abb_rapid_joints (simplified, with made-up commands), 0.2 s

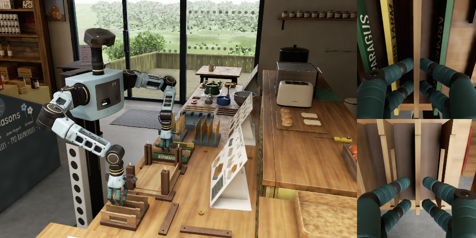R joints 96 62 -124 89 -86 61 -80, 476 -382 875, 0 0 -100, 26 -97 0, 16, tips 19 -16 131, 19 16 131, -19 16 131, -19 -16 131. L joints 68 60 -101 121 -116 70 -9, 358 210 842, 0 0 -100, 26 -97 0, 1, tips 19 9 130, 19 -9 131, -19 -8 131, -19 9 131. Torso joints 754. Base. Camera 1259 -1248 1676, -46 82 -35, 87 49 0
T_ROB_R: MoveAbsJ [95.9,62.4,-124.0,88.9,-86.4,61.1,-80.4], v10, fine, tool0;
T_ROB_R: g_MoveTo 16.3;
T_ROB_R: Set_thumb [18.7,-16.4,131.3];
T_ROB_R: Set_index [18.6,16.1,131.2];
T_ROB_R: Set_middle [-18.6,15.6,131.2];
T_ROB_R: Set_ring [-18.6,-15.7,131.0];
T_ROB_L: MoveAbsJ [68.3,60.0,-101.5,120.5,-116.2,70.1,-8.9], v10, fine, tool0;
T_ROB_L: g_MoveTo 1.3;
T_ROB_L: Set_thumb [18.8,9.0,129.8];
T_ROB_L: Set_index [18.6,-8.5,130.8];
T_ROB_L: Set_middle [-18.6,-8.5,130.7];
T_ROB_L: Set_ring [-18.6,9.0,130.5];
Set_torso [753.5];
Set_base [0.0,0.0,0.0];

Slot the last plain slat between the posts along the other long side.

T_ROB_R: g_MoveTo 16.6;
T_ROB_R: Set_thumb [18.7,-15.9,131.7];
T_ROB_R: Set_index [18.6,16.4,131.3];
T_ROB_R: Set_middle [-18.6,15.9,131.3];
T_ROB_R: Set_ring [-18.6,-16.0,131.6];
T_ROB_L: MoveAbsJ [73.8,63.2,-96.9,126.8,-109.2,77.3,-8.0], v300, fine, tool0;
T_ROB_L: g_MoveTo 0.0;
T_ROB_L: Set_thumb [18.8,-12.0,117.9];
T_ROB_L: Set_index [18.6,23.8,108.3];
T_ROB_L: Set_middle [-18.6,23.8,108.1];
T_ROB_L: Set_ring [-18.6,-21.8,109.5];
Set_base [0.1,0.1,0.0];
